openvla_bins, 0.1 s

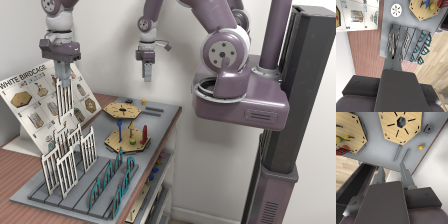R -92 -151 1187, -5 89 46, -25 -46 85, 40. L -313 -89 829, -10 89 45, 96 20 -19, 3. Base. Camera 625, 4 -89 -46

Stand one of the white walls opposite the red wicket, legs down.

128 128 128 128 128 128 109 136 121 143 129 129 127 0 128 128 128
